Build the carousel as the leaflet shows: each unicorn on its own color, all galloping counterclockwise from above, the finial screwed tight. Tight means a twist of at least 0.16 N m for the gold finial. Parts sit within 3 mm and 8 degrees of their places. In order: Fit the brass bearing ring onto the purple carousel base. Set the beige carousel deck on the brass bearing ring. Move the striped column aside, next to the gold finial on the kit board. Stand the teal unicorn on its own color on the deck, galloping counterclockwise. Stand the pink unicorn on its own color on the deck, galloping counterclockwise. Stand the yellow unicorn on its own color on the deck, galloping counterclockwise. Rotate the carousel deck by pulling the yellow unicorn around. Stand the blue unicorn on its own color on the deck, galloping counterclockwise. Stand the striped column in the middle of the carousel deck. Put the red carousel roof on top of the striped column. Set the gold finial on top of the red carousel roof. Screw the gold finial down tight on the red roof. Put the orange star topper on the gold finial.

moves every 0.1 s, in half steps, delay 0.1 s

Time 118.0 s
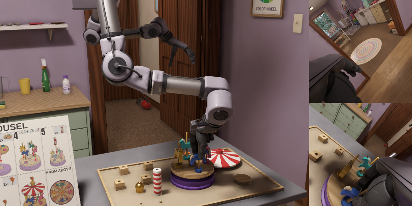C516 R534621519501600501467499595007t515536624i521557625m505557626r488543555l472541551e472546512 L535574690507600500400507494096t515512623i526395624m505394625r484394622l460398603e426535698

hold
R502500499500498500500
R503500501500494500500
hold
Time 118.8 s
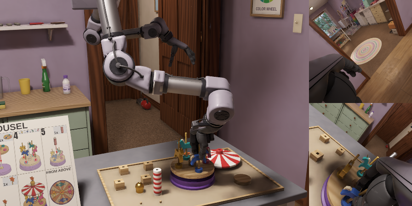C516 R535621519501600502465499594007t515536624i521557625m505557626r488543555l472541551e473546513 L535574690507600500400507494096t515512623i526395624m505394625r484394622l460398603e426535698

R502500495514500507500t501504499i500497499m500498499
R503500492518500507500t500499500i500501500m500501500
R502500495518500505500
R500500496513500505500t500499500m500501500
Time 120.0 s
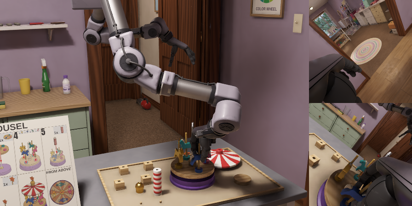C516 R535621518495598518465481592024t515528624i522567625m505566625r489541562l473539557e481544510 L535574690507600500400507494096t515512623i526395624m505394625r484394622l460398603e426535698

R502474495511500504500t500490500i501509500m500510500r500499503l500499502
R499462494510500502500t500490500i501509500m500510500
R498450495508500503500m500506500
R493444494
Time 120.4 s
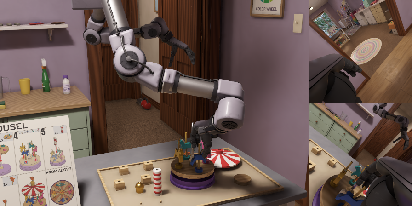C516 R535614517492597525466474590045t515517624i523577626m505577625r489540566l473538559e482542507 L535574690507600500400507494096t515512623i526395624m505394625r484394622l460398603e426535699

R473450483497504499500
R442466467490512498500i500501500
R420490463486518498500
R413512471485520496500
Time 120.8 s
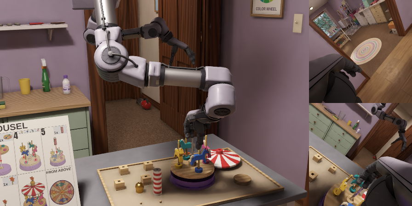C516 R527605512494598520471479593049t514515624i523579626m505579625r489540566l473538559e469538496 L535574690507600499400507494096t515512623i526395624m505394625r484394622l460398603e426535699

R411528482485520496500
R414538488483520497500
R422542491483520497500
R432542495484518498500
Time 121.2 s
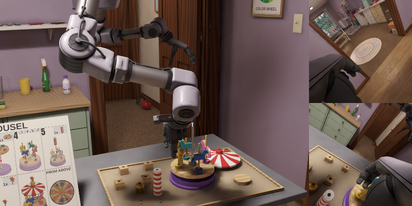C516 R509612508499600508485492598049t515515624i523579626m505579625r489540566l473538559e448529485 L535574690507600499400507494096t515512623i526395624m505394625r484394622l460398603e426535699

R448540497488514499500
R471538500493510499500
R489528500496504500500
hold
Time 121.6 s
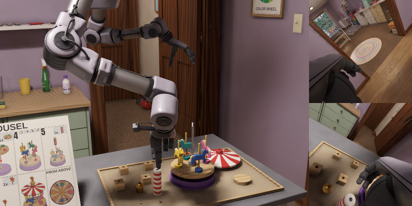C516 R499620507500600501494499600049t515515624i523579626m505579625r489540566l473538559e438527487 L535574690507600500400507494096t515512623i526395624m505394625r484394622l460398603e426535699

hold
hold
R500502500t500501500i500499500
R500514500t500504500i500496500m500496500
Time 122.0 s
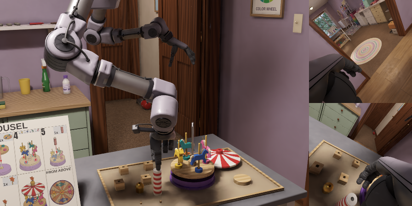C516 R499621507500600500494500600049t515515624i523579626m505579625r489540566l473538559e437528488 L535574690507600500400507494096t515512623i526395624m505394625r484394622l460398603e426535698

R499526503t500505500i500495500m500495500
R499532503t500505500i499495500m500495500
R501528502t500504500i499494500m500495500
R500520500t500504500i499494500m500495500
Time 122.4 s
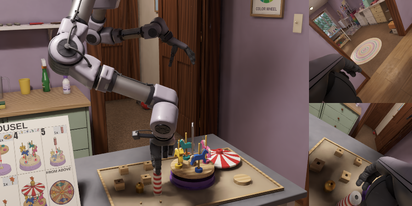C516 R499626507500600500494500600039t515520624i523573626m505573625r489540566l473538559e438532492 L535574690507600500400507494096t515512623i526395624m505394625r484394622l460398603e426535698

R500510500t500504500i499494500m500495500
R499504498t500504500i499494500m500495500
Rt500504500i499494500m500495500
Rt500504500i499494500m500495500
